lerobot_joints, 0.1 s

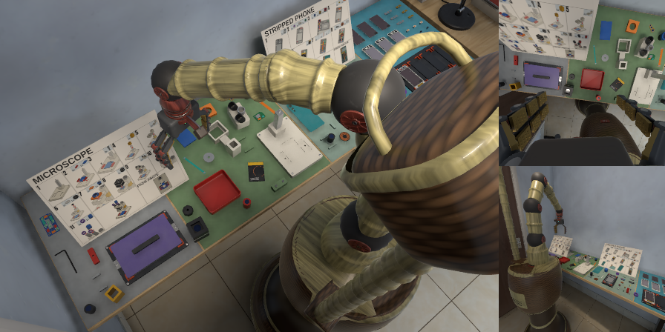R joints -16 2 19 99 0 59 16, 521 146 1168, 0 0 -100, 0 -100 0, 132. Torso joints 277. Base. Camera 53 438 2092, 29 -35 -89, -73 -68 3
{"j1.pos": -16.2, "j2.pos": 2.1, "j3.pos": 19.3, "j4.pos": 99.3, "j5.pos": 0.0, "j6.pos": 59.1, "j7.pos": 16.2, "grip.pos": 100, "t1.pos": 276.5, "forward.pos": 0.0, "left.pos": 0.0, "turn_left.pos": 0.0}

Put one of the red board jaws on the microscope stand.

{"j1.pos": -15.9, "j2.pos": 1.9, "j3.pos": 19.3, "j4.pos": 99.5, "j5.pos": 0.1, "j6.pos": 59.1, "j7.pos": 15.9, "grip.pos": 100, "t1.pos": 276.5, "forward.pos": 8.1, "left.pos": 26.6, "turn_left.pos": 0.0}
